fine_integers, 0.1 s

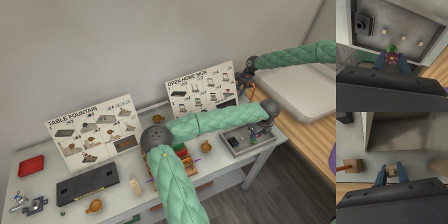R 850 -506 39, -2 34 -94, 100 7 0, 27. L 537 -319 81, 0 0 -100, -6 -100 0, 34. Camera 251 278 924, 60 -27 -75, -49 -87 -8
84952,-50572,3885,-19587,-20911,-3490,2713,53726,-31852,8081,31368,-934,38,3363

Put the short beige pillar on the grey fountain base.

84941,-50609,3744,-19599,-20917,-3484,0,53660,-31908,7822,31375,-928,40,2876
